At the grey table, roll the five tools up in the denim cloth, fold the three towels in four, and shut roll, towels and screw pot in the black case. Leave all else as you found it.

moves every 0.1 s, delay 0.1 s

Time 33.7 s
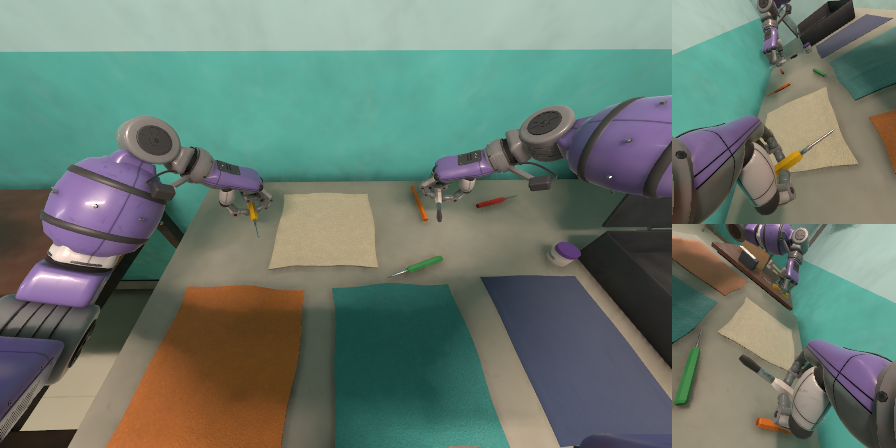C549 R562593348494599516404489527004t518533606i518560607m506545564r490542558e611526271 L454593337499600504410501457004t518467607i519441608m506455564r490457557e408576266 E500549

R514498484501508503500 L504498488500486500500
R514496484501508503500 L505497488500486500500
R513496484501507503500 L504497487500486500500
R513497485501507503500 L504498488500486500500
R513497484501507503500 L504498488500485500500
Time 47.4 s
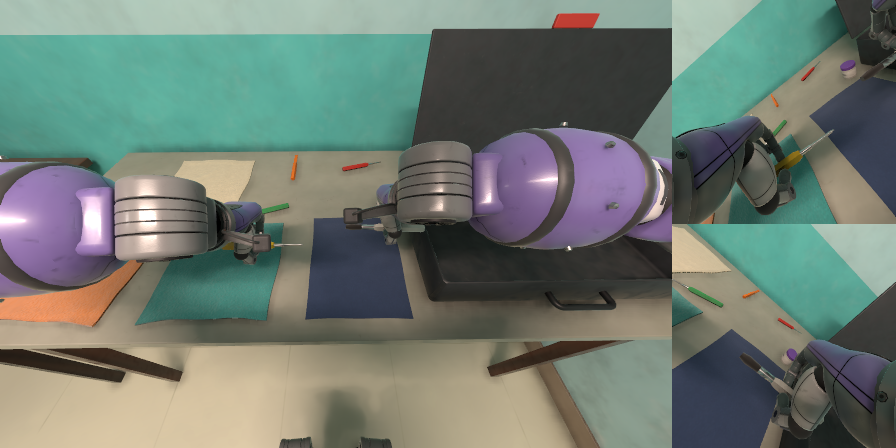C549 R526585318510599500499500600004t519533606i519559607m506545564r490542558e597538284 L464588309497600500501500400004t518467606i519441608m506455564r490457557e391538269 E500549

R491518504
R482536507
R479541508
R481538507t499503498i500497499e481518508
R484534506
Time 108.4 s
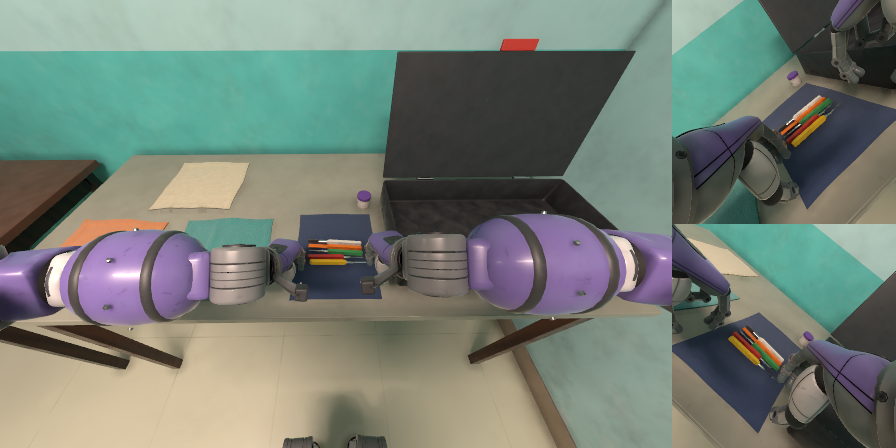C549 R523610309501600500482500598036t515522625i524572626m506572626r490540566e603554276 L478616310500600500483500401035t515478624i523428625m506428625r490460566e399558273 E500549

R497528499 L506514498
R498526500500500500500 L505513497
R499516500 L503507498
hold
L500500500
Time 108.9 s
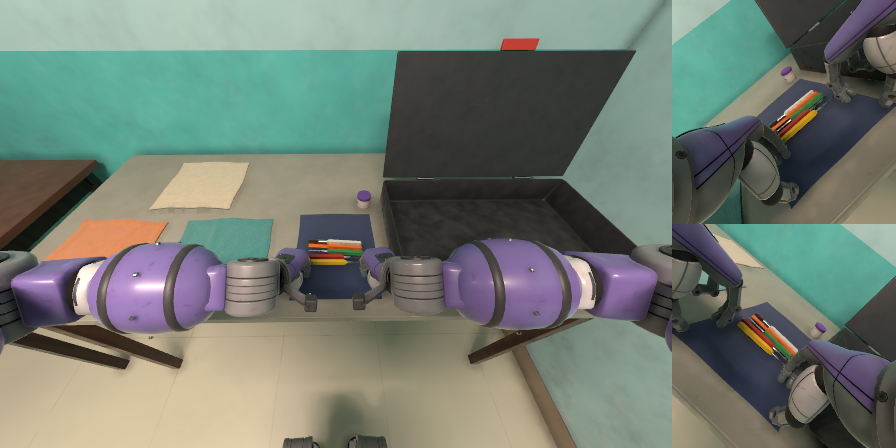C549 R521622309500600500482500598036t515521625i524572626m506572625r490540566e600560275 L480622309500600500483500401035t515478624i523428625m506428625r490460566e401562273 E500549

hold
R500501500 L500501500
R500504501501500500500 L500505501
R500508501502500500500 L500508501501500500500
R500508501502500500500 L500508501
R500506501502500501500 L500506501501500499500
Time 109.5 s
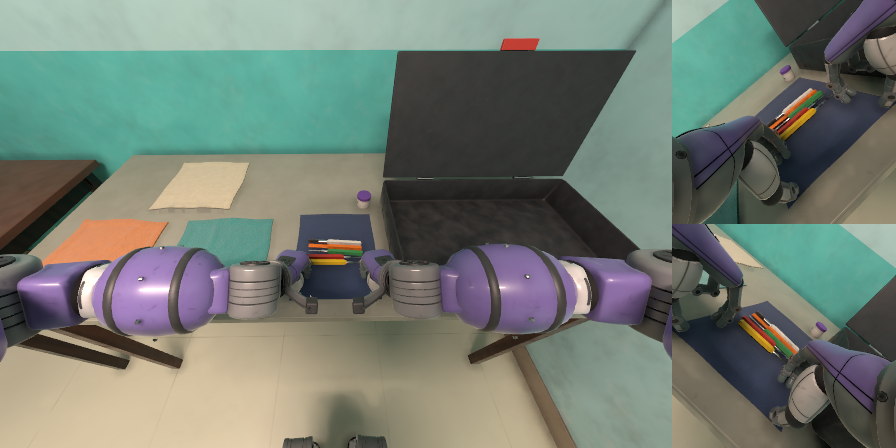C549 R522625310500600502483498598036t515521625i524572626m506572625r490540566e600562274 L480625309500600501483501401035t515478624i523428625m506428625r490460566e402563273 E500549

R500505501 L500505500
R501504500 L499504500501500500500
R500502500
L500501500
R500501500
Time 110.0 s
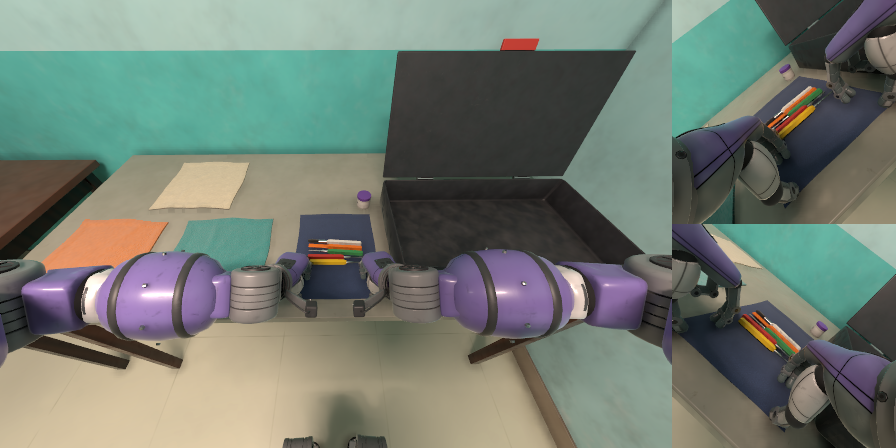C549 R521626310499600503483497598036t515522625i524572626m506572625r490540566e600563274 L480627310500600502483502401035t515478624i523428625m506428625r490460566e402564272 E500549

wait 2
R500502500t500504500i500495500m500496500 L500501500t500497500i500502500m500504500
Rt500506500i500494500m500495500 L500502501t500496500i500504500m500505500
R500502501i500494500m500495500 Lm500505500
R500502502t501506500i500494500m500495500 L500502502t500496500i500504500m500505500
R500502503t501505500i500494500m500495500 L500502503i500504500m500505500
R500502503t500505500i500493500m500495500 Lt500497500i500504500m500505499
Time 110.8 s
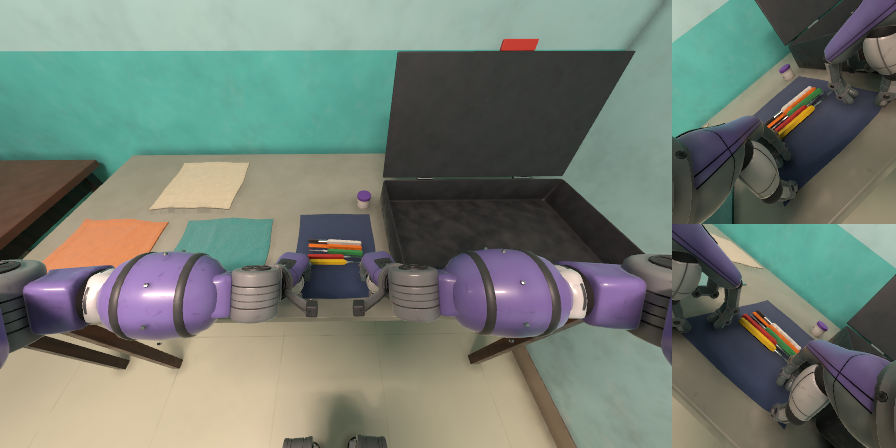C549 R521627310499600503483497598024t515527625i524565626m506567625r490540566e600563274 L480627310500600502483502401027t515475624i523432625m506434625r490460566e402564272 E500549

R501502503t500505500i500493500m500495500 L499502503t500497500i500504500m500506499
Rt500505500i500493500m500495500 L499502503t500497500i500504500m500505500
R500502503t500505500i500493500m500495500 L499502503t500497500i500504500m500504500
Rt500505500i500493500m500494500 L500502503t500496500i500504500m500504500
R500502502t500506500i500493499m500494500 L500502503t500496500i500504500m500505500
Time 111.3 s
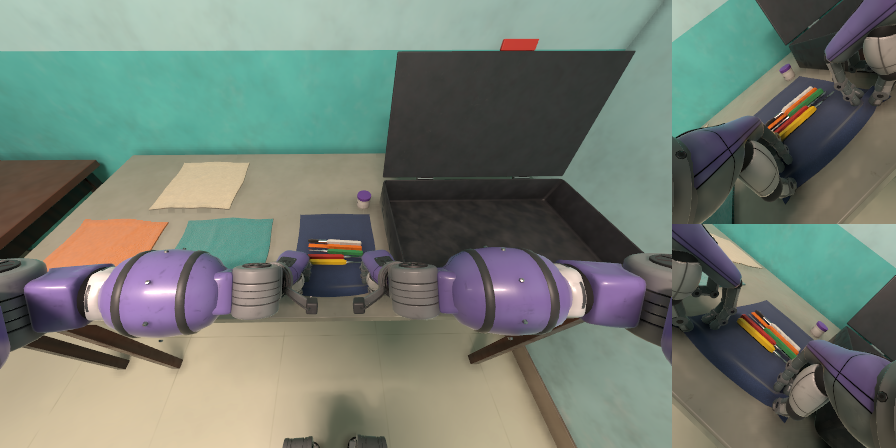C549 R521627312499600503483497598008t515534625i524555626m506559626r490540566e600563274 L480627311500600502483502401016t515472624i523438625m506442625r490460566e402564273 E500549

R500502502t500506500i500493498m500494500 Lt500496500i500504500
R500502503t500507499m500494499 L500502502t500496500i500505500m500505500
Rt500508499m500494499 L500502503t500496500i500505500m500505500
R501502502t501509497i498496498m500496498 Lt500496500i500505500m500505500
Rt502520493i496491496m499491495r500500498 Lt500496500i500505500m500505500
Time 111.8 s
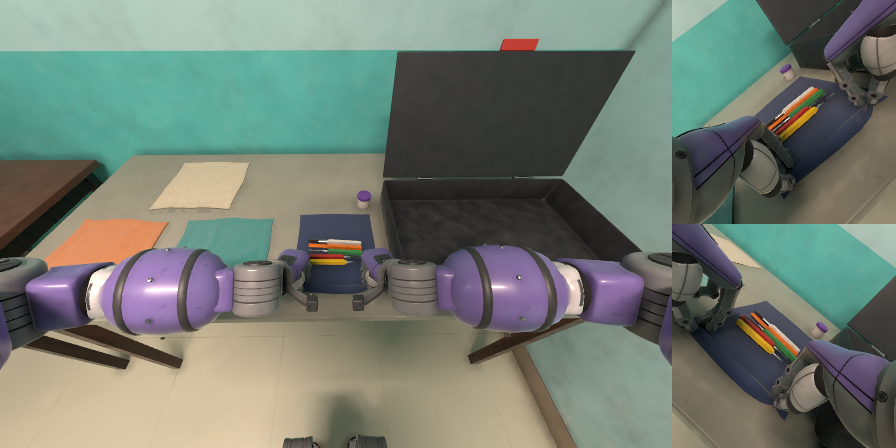C549 R521626313499600503482497598000t515537626i525549625m507552626r490540566e600563274 L480627312500600502483502401004t515466624i524445625m506449625r490460566e402564273 E500549

Rt503530487i494487494m498486492r500500497 Lt500496500i500505500
R500502500t504533485i494485493m498485491 Lt500495500i500506499
Rr500500497 Lt500497499i500503499
Ri493488494r500500497 Lt501486496i498506498m499507497r500500499
Lt502476491i496510496m498512493r500500497
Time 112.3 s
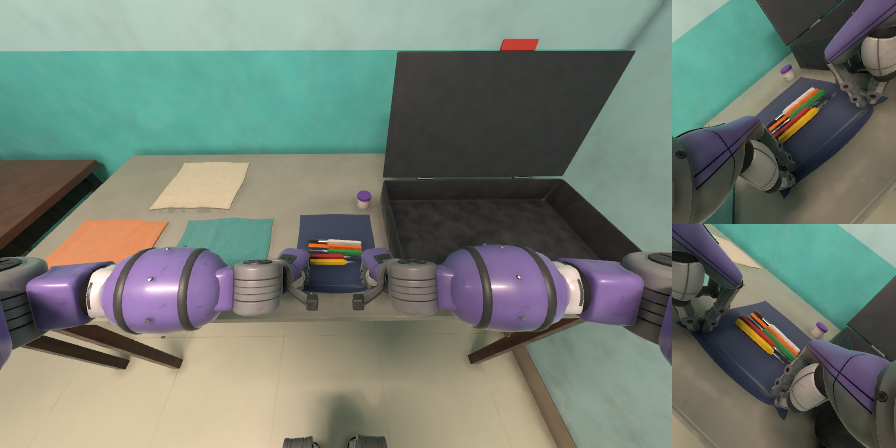C549 R521626313499600503482497598000t514539625i525547624m506552626r490540563e600563274 L480627312500600503483503402000t515465625i524451625m507451626r490460566e402564273 E500549

Rr500500497 Lt504468486i496513494m498515491
L499502500r500500497
R501499501r500501497 L499499501r500500497
R501496502e500495503 L499496501t504469486i501515493e499494503
R501494502r500501498 L499494502r500500497
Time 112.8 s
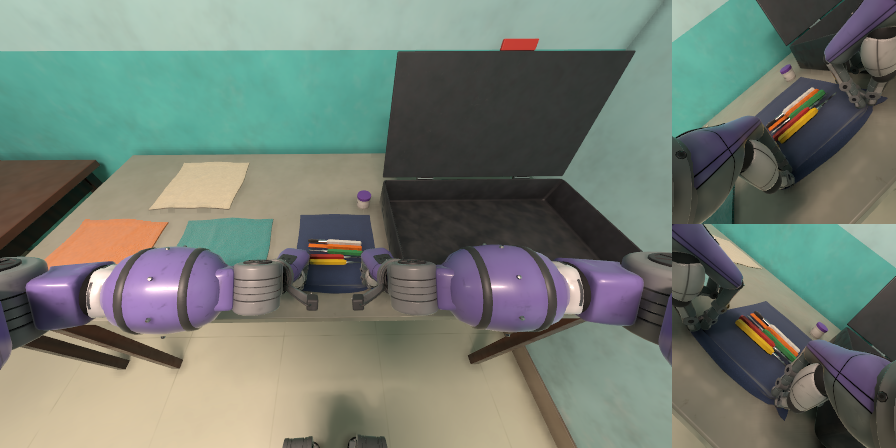C549 R521626313499600503482497598000t514539625i525547625m505551626r490541558e599563274 L480626312500600502483502401000t514464625i517451625m506453626r490459562e402564273 E500549

R501493502r500501499 L499493502
R500493502 L500493501t503478489i496513494m499505497r500499497
R499493502r500501499 L501493501r500499497
R500493502 L500493502
R500494501 L500494502i496515493r500499498
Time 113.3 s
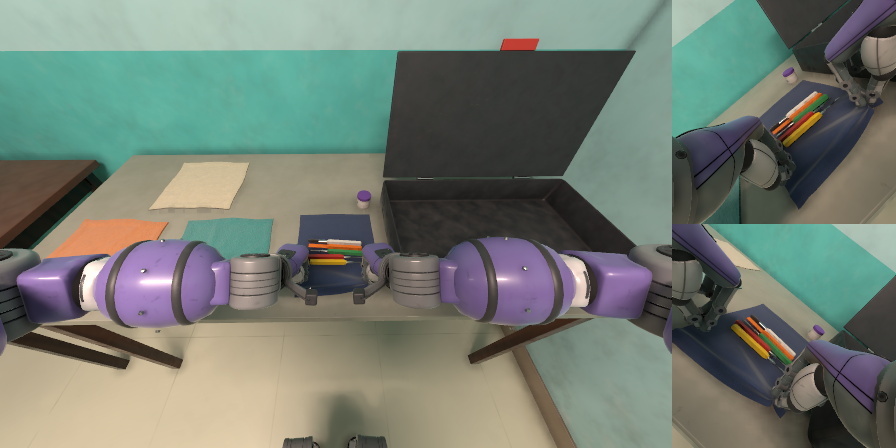C549 R521623314499600503483497598000t514539625i525547625m505551626r490542556e600560275 L480623313500600502483502401000t516455622i523450626m505463620r490459558e402561274 E500549

L500496501t502482491i497513494m500498499r500499499
R500499500
Lt502481491r500499500
Lt502489495i499511495m500496502r500499498
Lt500498499i502507498m500493505
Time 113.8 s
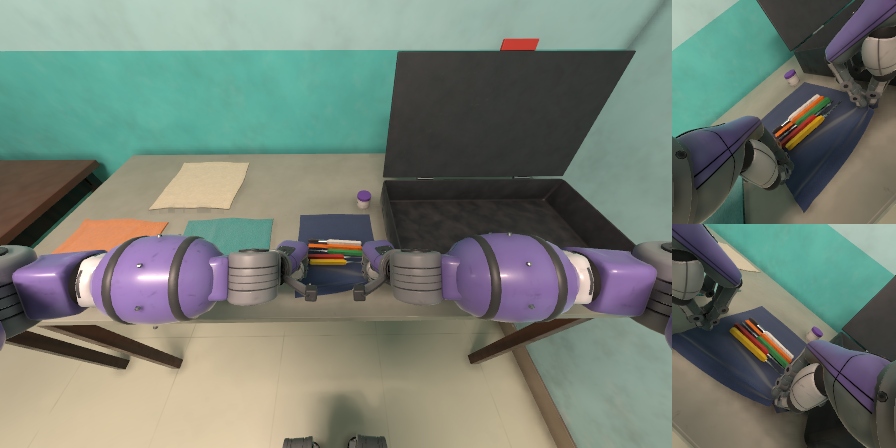C549 R521621314499600503483497598000t514539625i525547625m505551626r490543556e600560276 L480621314500600502483502401000t515453621i521447626m505462619r490457556e402560274 E500549

Lt499506501i502503499m500490506r500499498
Lr500500502
Lt498505501r500501504
Li500502500r500502505
hold
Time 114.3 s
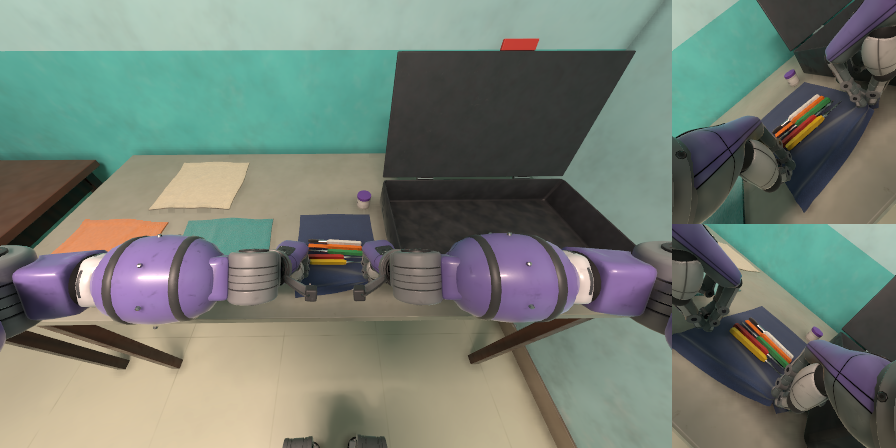C549 R521621314499600503483497598000t514539625i525547625m505551626r490543556e600560276 L480621314500600502483502401000t516455621i524448626m505458621r490457556e402560274 E500549

Lr500501502
Lm499493504
Lr500500501
Lt499504500
Lt499504500
hold
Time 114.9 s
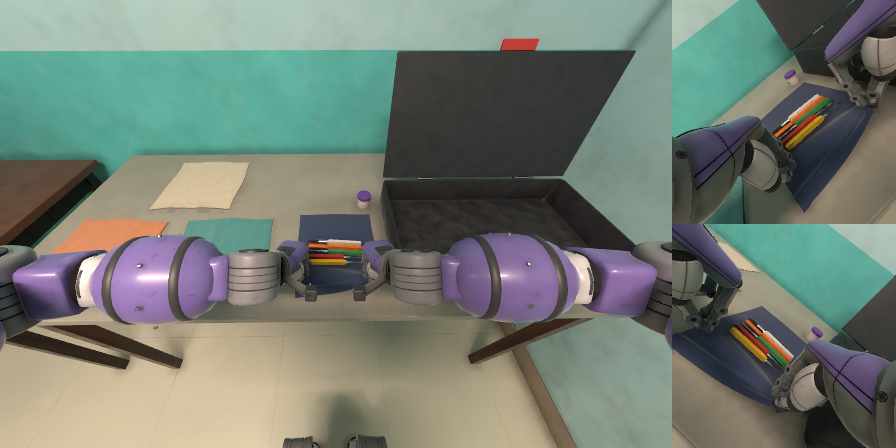C549 R521621314499600503483497598000t514539625i525547625m505551625r490543556e600560275 L480621314500600502483502401000t516457622i525448626m504455623r490458560e402560274 E500549

hold
Lt500495499i499503499m500502499
Lt502485494i497508496m500507495
Lt503477490i496512494m500511493r500500498
Lt502487495i497507497m501506497r500499497
Lt500498499i499503499m500501500
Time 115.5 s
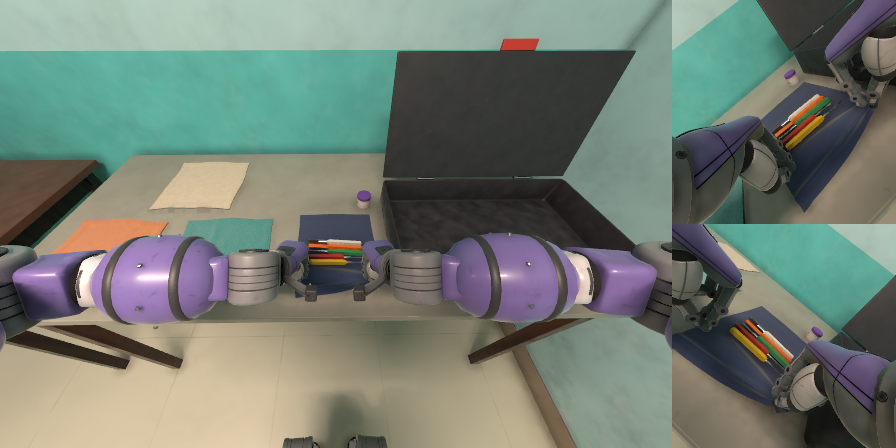C549 R521621314499600503483497598000t514539625i525547625m505551625r490543556e600560275 L480621313500600502483502401000t515454620i524451625m505453623r490458560e402560274 E500549

Lt498505501i499500500m497497501r500499497
Lt499506501i500501500r500500499
Lm500498501r500501501
Li500501500r500501503
Lt500501501r500501503
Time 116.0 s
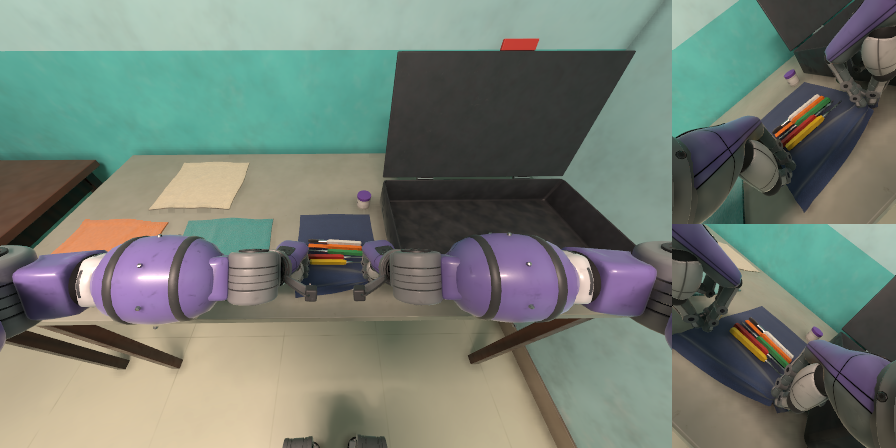C549 R521621314499600503483497598000t514539625i525547625m505551625r490543556e600560276 L480621314500600502483502401000t515459621i524449626m505451624r490458557e402560274 E500549

Lt501490497i498506498m500505498
Lt503479492i497511495m500510495
Lt503477489i496512494m499511493r500499498
Lt502488495i498507497m500506497
Lt500498499i498502499m500500499r500499497
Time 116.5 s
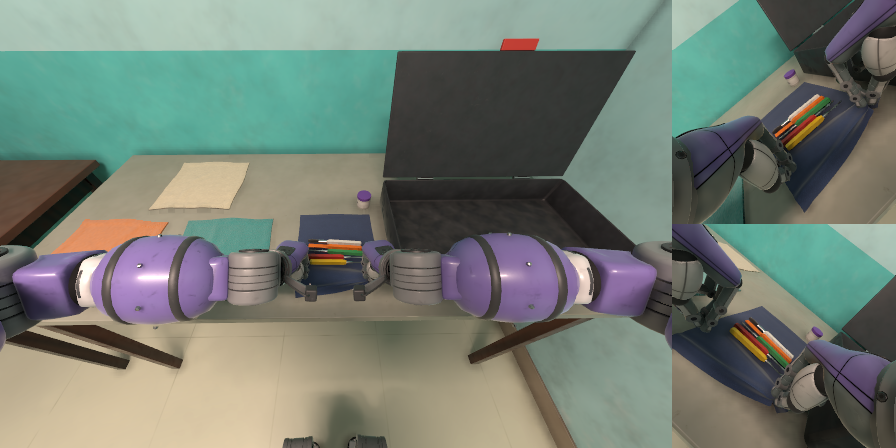C549 R521621314499600503483497598000t514539625i525547625m505551625r490543556e600560276 L480621314500600502483502401000t516454621i525451625m505454624r490458559e402560274 E500549

Lt498506501i499500500m498497501r500499498
Lt499505501i500499500m500497502
Lt499507501i502493502m499495502
Lt498522505i503481504m500486505r500506509
Lt497541504i500462502m499466505r499501539
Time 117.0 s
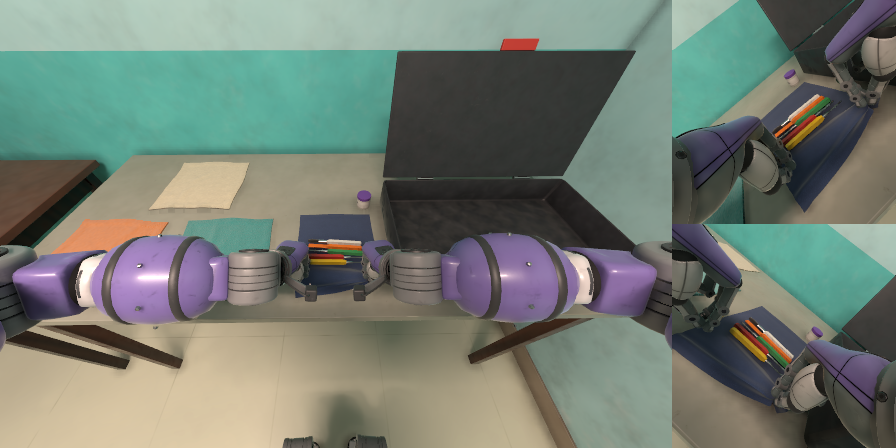C549 R521621314499600503483497598000t514539625i525547625m505551625r490543556e600560275 L480621314500600502483502401000t516457621i525447626m505451625r490457556e402560274 E500549

Lt500547501i497456497m499451501r497464564
Lt501534498i498467496m499462499r498434553
Li496483496m500480497r498437525
Lt501508498i497489497m500489497
Lr500488498
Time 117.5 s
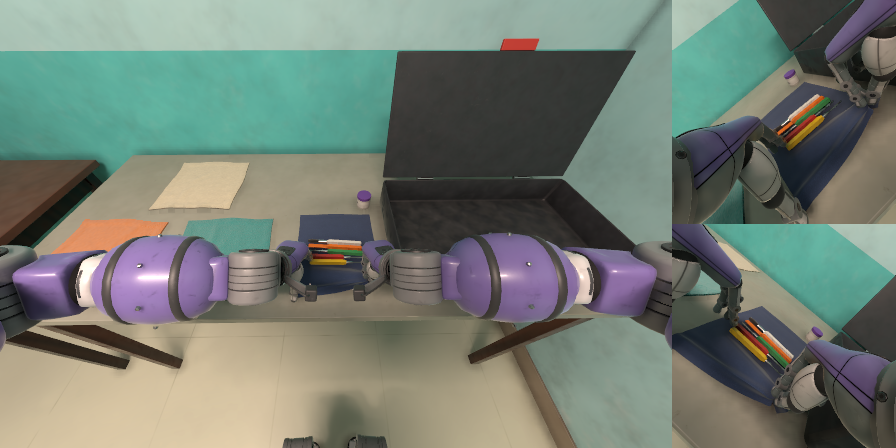C549 R521621314499600503483497598000t514539625i525547625m505551625r490543556e600560276 L480621313500600502483502401094t515509624i524401626m503400628r488405624e402560274 E500549

hold
Lt500491501i500503500m500503499r500502499
L500501500t500484502i500510501m500510500r500510500
Lt500484501i500511500m500511500r500512500
L501501499t500487500m500512500r500512500
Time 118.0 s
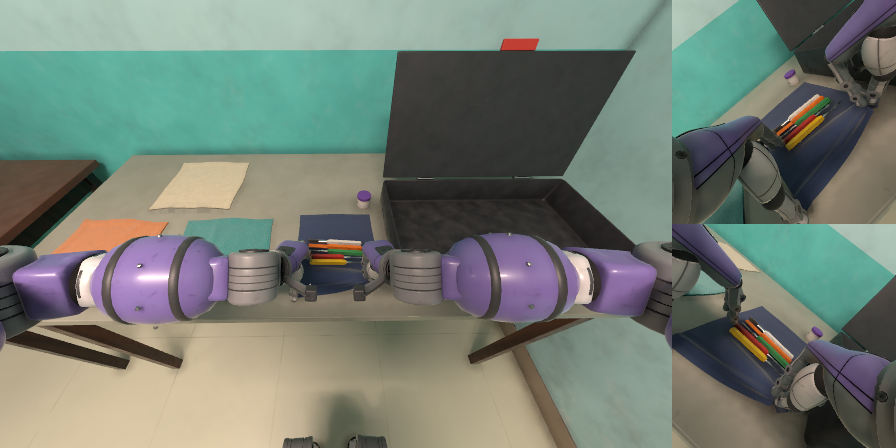C549 R521621314499600503483497598000t514539625i525547625m505551625r490543556e600560275 L480621314500600502483502401089t515504624i521401626m504398625r487398622e402561274 E500549

L501501499t500488500i500507499m500511500r500511500
L501501499t500487500i500511500m500512500r500512500
L501501499499500500500t500493500i500512500m500512500r500512500
Lt500496500i500510500m500510500r500506500
L501501500t500498500i500505500m500505500r500505500
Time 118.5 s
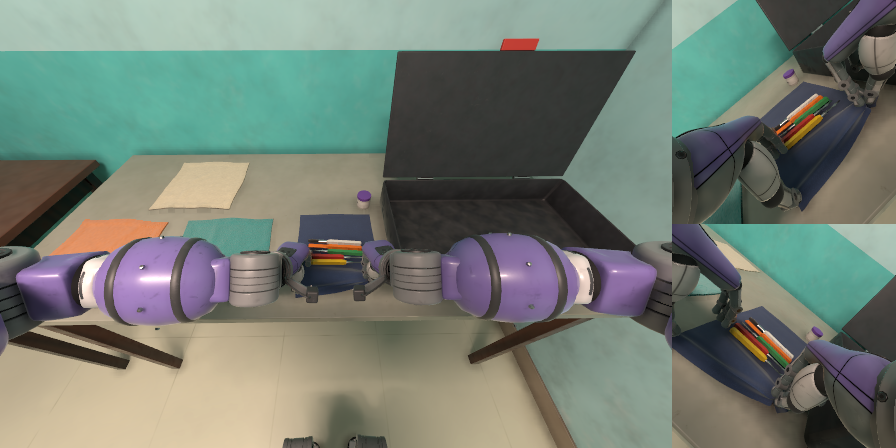C549 R521621314499600503483497598000t514539625i525547625m505551625r490543556e600560276 L481622313500600502483502401052t515485624i521418625m504417626r487418622e402561275 E500549

Lt500499500i500501500m500501500r500503500
Lt500490499i500505499m500502499
L500501499t500501500i500501500m500501500
L501501499t500501500
L501501499
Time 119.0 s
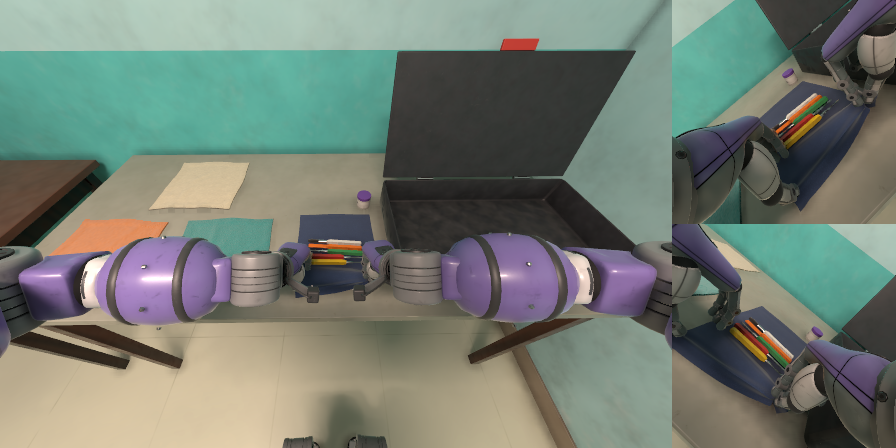C549 R521621314499600503483497598000t514539625i525547625m505551625r490543556e600560276 L481622313500600502483502401040t515479624i521425625m504423625r488423622e402561275 E500549

L501501499
hold
L501501499
L501502499
L501502500499500500500
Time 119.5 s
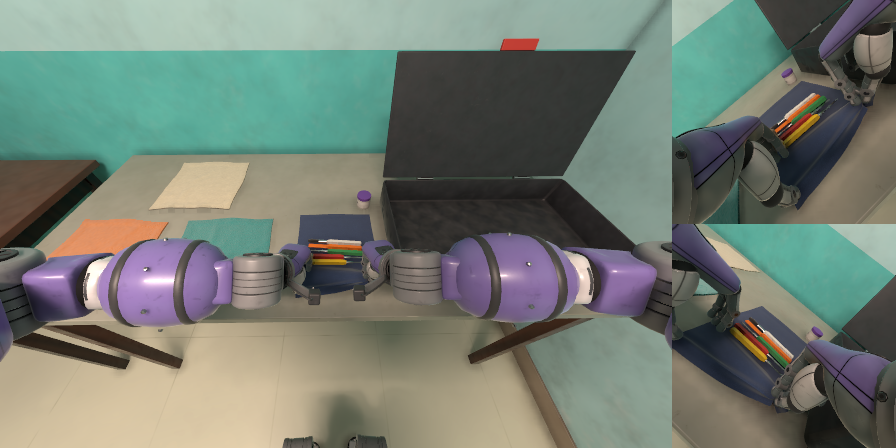C549 R521621314499600503483497598000t514539625i525547625m505551625r490543556e600560276 L481623312500600501483502401044t515483624i521424625m504423626r488423622e403562275 E500549

L501501500
hold
hold
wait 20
L500501500
L500504499
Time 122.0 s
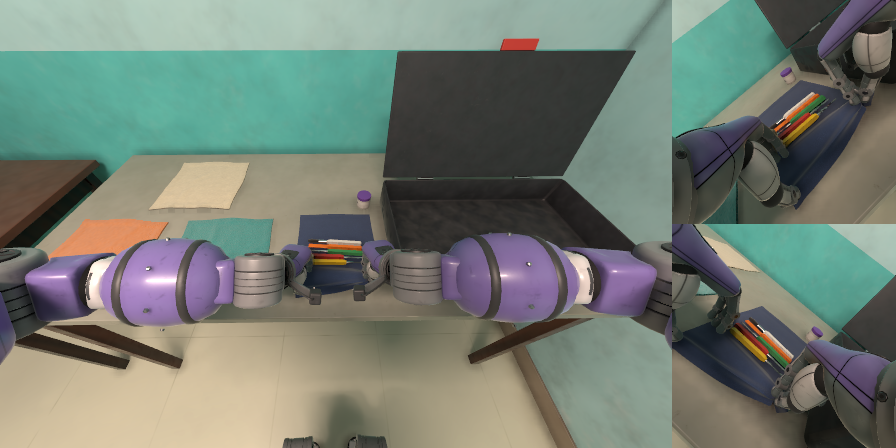C549 R521621314499600503483497598000t514539625i525547625m505551625r490543556e600560276 L482623312500600501483501401044t515483624i521424625m504423626r488423622e403562275 E500549

L500508499
L500508500
L500506501
L500504500
L500503500
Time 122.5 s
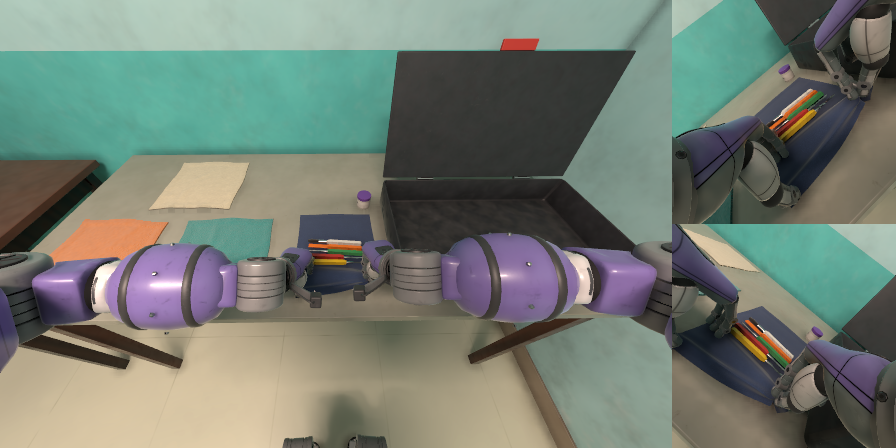C549 R521621314499600503483497598000t514540625i525547625m505551625r490543556e600560276 L482626312500600501483501401044t515483624i521424625m504423626r488423622e404564274 E500549

L500502500
hold
Lm501501500
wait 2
Lt500496500i500505500m500505500r500505500
Lt500495500
Li500505500m499505500r500505500
Lt500496500i500505500m500505500r500505500
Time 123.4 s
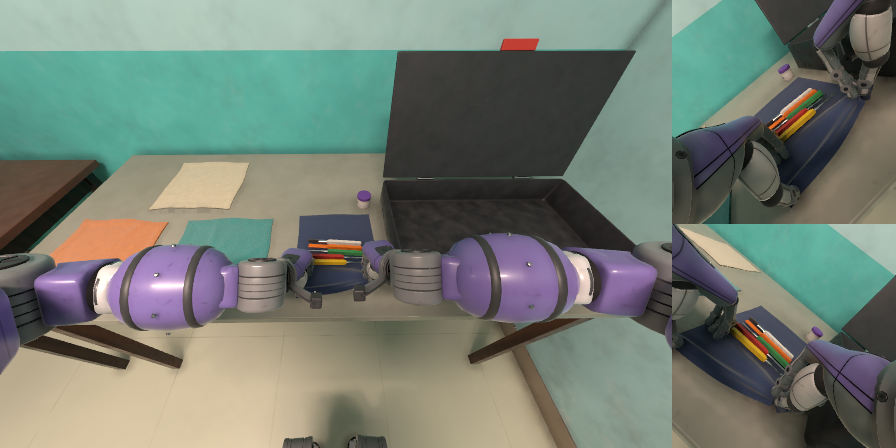C549 R521621314499600503483497598000t514540625i525547625m505551625r490543556e600560276 L482627312500600501483501401039t515481624i521427625m504427625r488427622e404564274 E500549

Lt500496500i500505500m500505500r500505500
Lt500496500i500505500m500505500r500505500
Lt500495500i500506500m500505500r500505500
Lt501495500i500506500m500505500r500505500
Lt501495500i500506500m500505500r500505500
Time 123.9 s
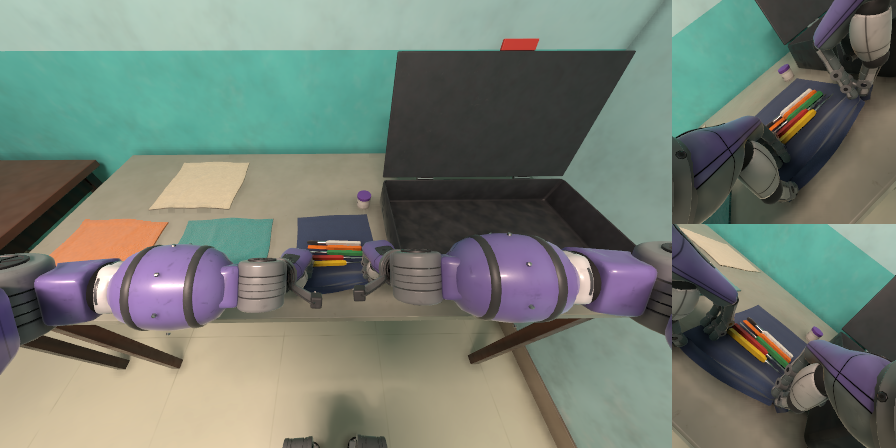C549 R521621314499600503483497598000t514540625i525547625m505551625r490543556e600560276 L482627312500600501483501401027t514476624i521434626m504434626r488434622e404564274 E500549

Lt500495500i500506500m500506500r500506500
Lt500495500i500506500m500506500r500506500
Lt500495500i500507500m500506500r500506500
Lt500495500i500507500m500506500r500506500
Lt500495500i500507499m500506500r500506500
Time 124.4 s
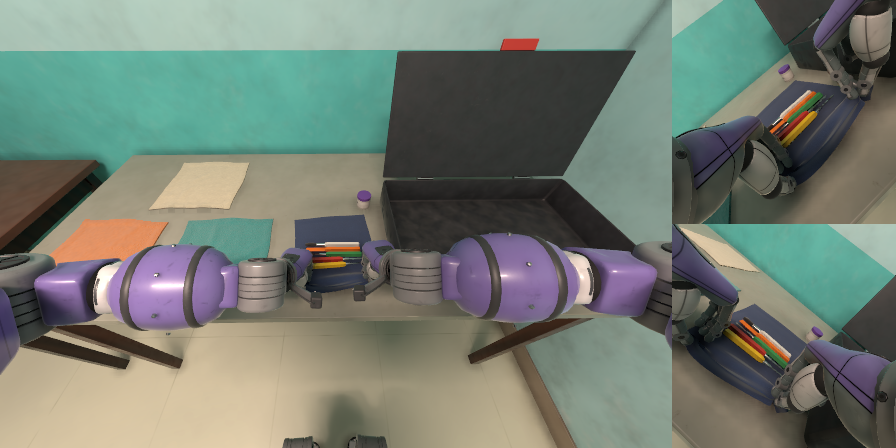C549 R521621314499600503483497598000t514540625i525547625m505551625r490543556e600560276 L482627312501600501483501401011t515469624i521443626m504443626r487443622e404564274 E500549

Lt500495500i500508499m500506500r500506500
Lt500494500i500507499m500506500r500506500
Lt500494500m500505500
Lt500493500
Lt501492498i499504499m500503499
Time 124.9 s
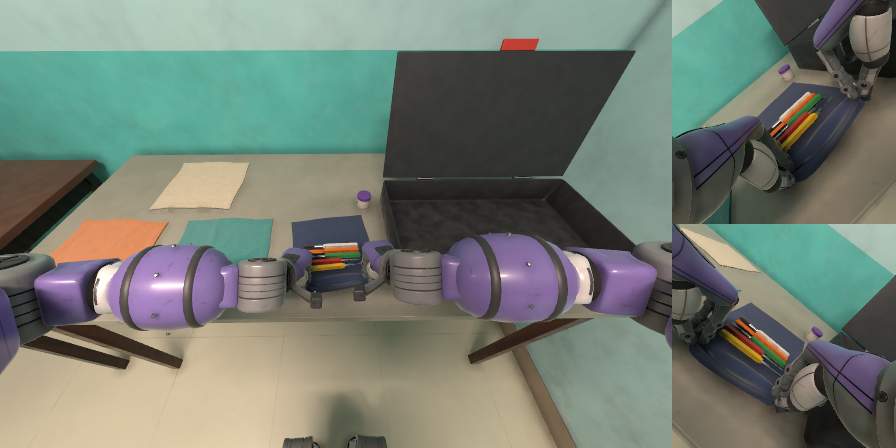C549 R521621314499600503483497598000t514540625i525547625m505551625r490543556e600560276 L482627312501600501483501401000t515464625i522451625m504451626r487452622e404564274 E500549

Lt502481493i498510496m501506497
Lt503471488i497516493m501509495
Lt504467485i497519491m501510494
hold
L499503500i496517492
L499503501
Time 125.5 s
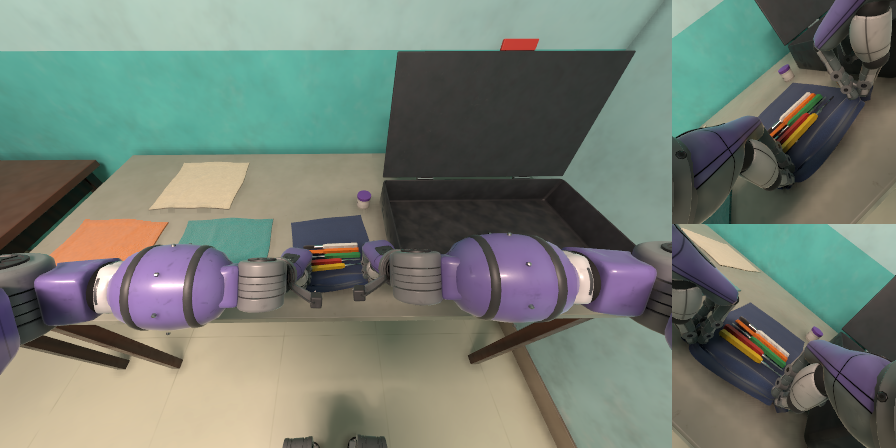C549 R521621314499600503483497598000t514540625i525547625m505551625r490543556e600560276 L482627312501600501483501401000t515463625i522452625m505452626r487453622e404564274 E500549

L499503502
L499503502
L499503502
L499503502
L499503503
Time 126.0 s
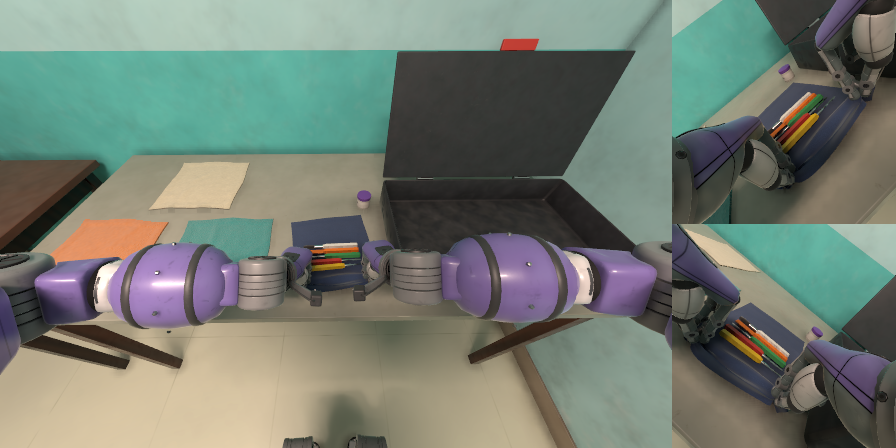C549 R521621314499600503483497598000t514540625i525547625m505551625r490543556e600560276 L482627313501600501483501401000t515463625i522452625m505452626r487453622e404564275 E500549

hold
L499503502
L499503503
hold
L499503502
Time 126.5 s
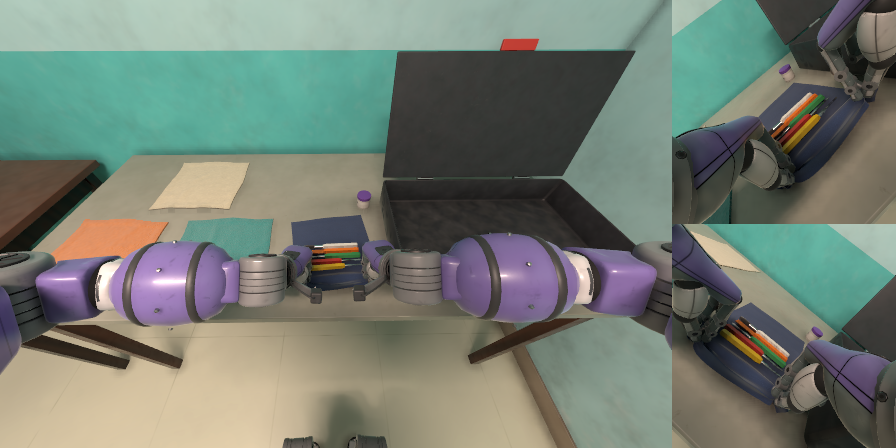C549 R521621314499600503483497598000t514540625i525547625m505551625r490543556e600560276 L482627314501600501483501401000t515463625i522452625m505452626r487453622e404564275 E500549

L499503503
hold
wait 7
L499502500
L499500501
L499497501
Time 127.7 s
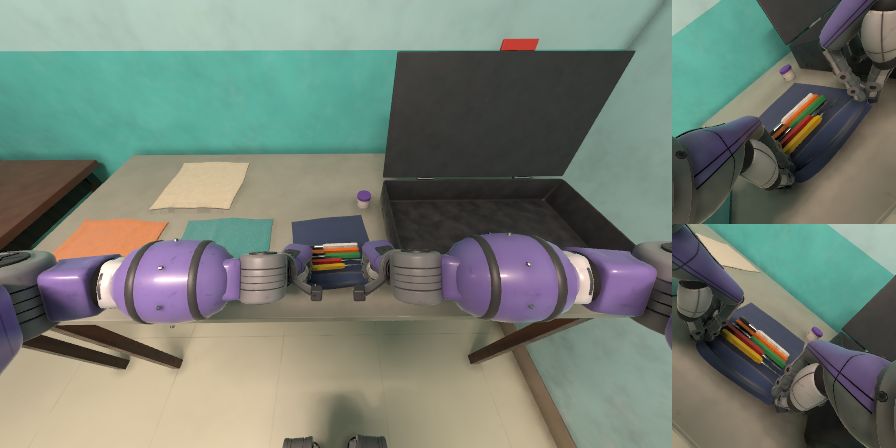C549 R521621314499600503483497598000t514540625i525547625m505551625r490543556e600560276 L482627315501600501483501401000t515463625i522452625m505452626r487453622e404563275 E500549

L499494501
L500492501e499493503
L500492501
L500493500
L500493500
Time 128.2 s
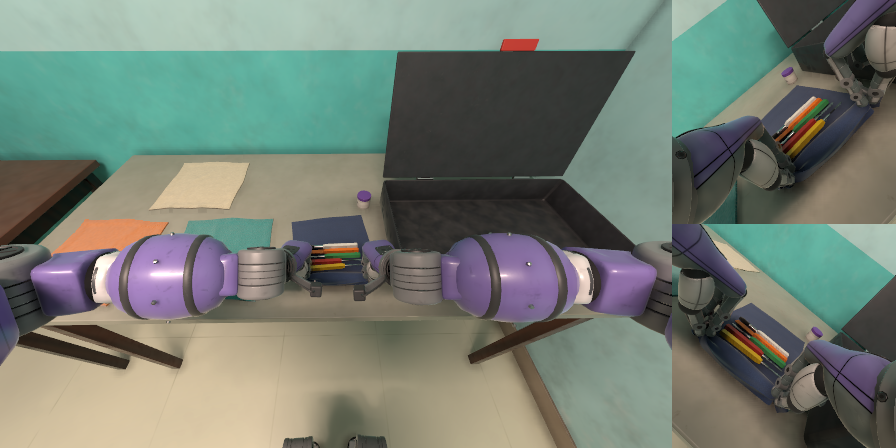C549 R521621314499600503483497598000t514540625i525547625m505551625r490543556e600560276 L482624316500600501483501401000t515463625i522452625m505452626r487453622e404561276 E500549

L500493501
hold
L500499500
hold
hold
hold
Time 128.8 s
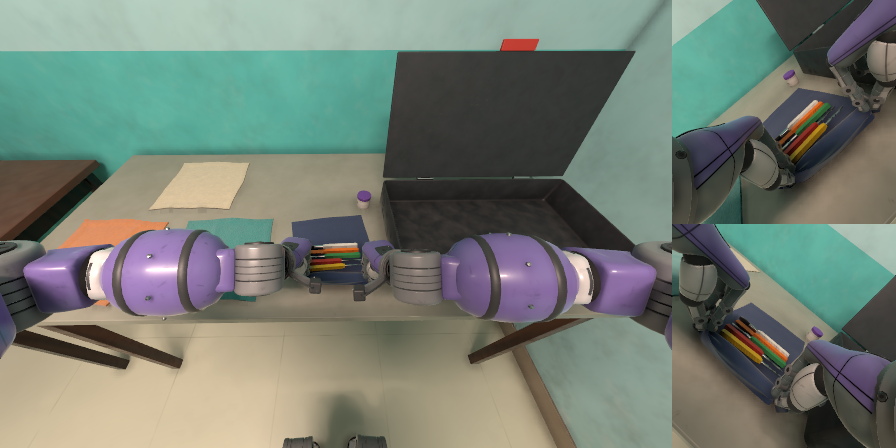C549 R521621314499600503483497598000t514540625i525547625m505551625r490543556e600560276 L482621316500600501483501401000t515463625i522452625m505452626r487453622e403560276 E500549

hold
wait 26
R500497504496499499500 L500499503496500500500
R499494507492499499500 L499497505493499500500
R498493508490499499500 L499495506491499499500
R498494508490499499500 L499496506491499499500
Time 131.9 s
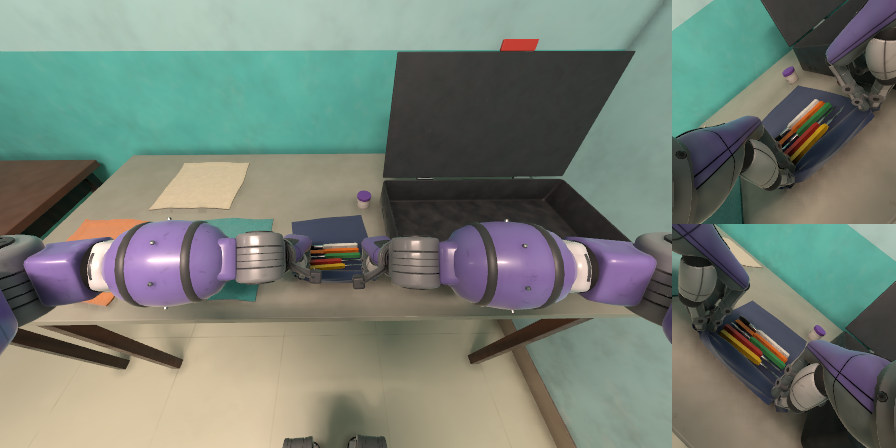C549 R521620316500600495482505598000t514540625i525547625m505551625r490543556e599558277 L481620317501600494484494402000t515463625i522452625m505452626r487453622e404559277 E500549

R499494509490498499500 L499497507491498499500
R499494510490498499500 L499496507491498499500
R498495510491499499500 L500497507491499499500
R498496511490499499500 L500497508491499499500
R499496512490499499500 L499498509491499499500
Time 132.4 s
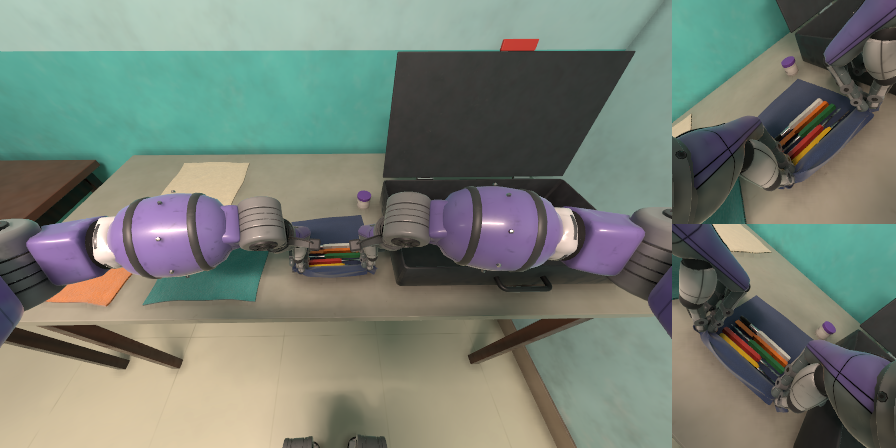C549 R521617320503597477479523595000t514540625i525547625m505551625r490543556e596553282 L481618320503597477486477404000t514463625i522452625m505452626r487453622e405556280 E500549

R499497512491499499500e490491511 L498498510490499499500
R499497513491499499500 L498498510490499499500e507493509
R499498513490499499500 L499499510491499500500
R498498514490499499500 L498499511491499500500
R499498514491499499500 L499499511491499499500
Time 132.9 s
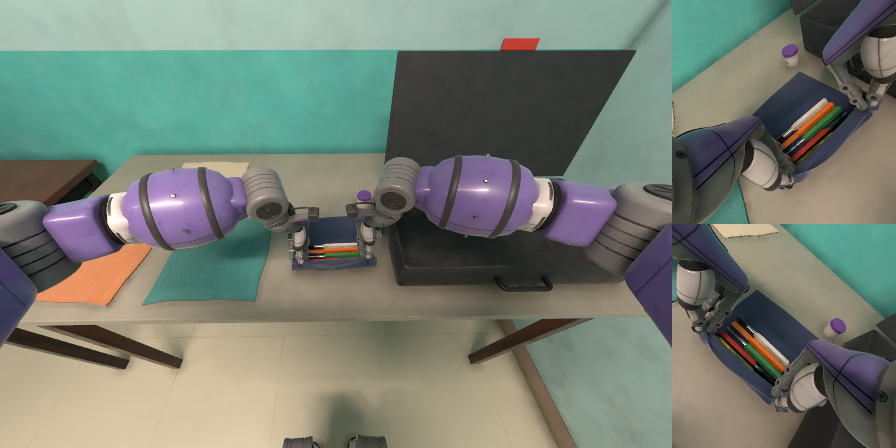C549 R520615326505591459478541588000t514540625i525547625m505551625r490543556e590549288 L481617324505591459488460409000t514463625i522452625m505452626r487453622e409553284 E500549

R499499508495499500500 L499499506495499499500
hold
L500500500500500500500
hold
hold
